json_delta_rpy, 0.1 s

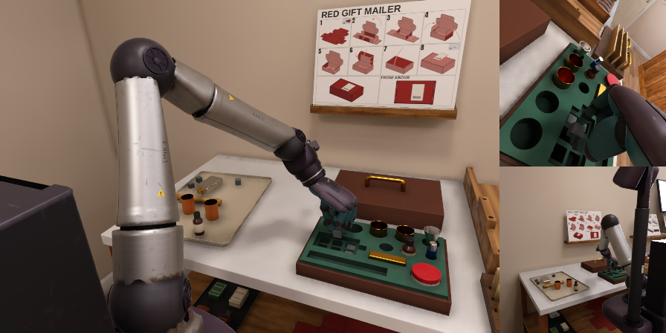R 470 -199 73, 0 -1 -100, -2 -100 1, 7, tips 15 30 124, 16 60 125, 7 45 63, -10 43 56, -22 42 51. Base. Camera -203 -313 521, 82 42 -39, 42 -90 -7

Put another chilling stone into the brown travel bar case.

{"arm": {"position": {"x": -0.1, "y": 1.0, "z": -4.4}, "rotation": {"roll": -1.7, "pitch": 0.1, "yaw": 0.0}, "grip": 0.00}}
